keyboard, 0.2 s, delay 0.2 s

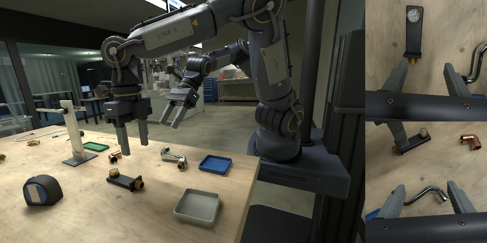R -57 141 532, -52 76 -38, -59 0 81, 65. L -137 163 409, -1 100 0, 50 1 86, 56. Camera 267, -2 26 97, 100 8 0

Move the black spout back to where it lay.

L> d1 r1
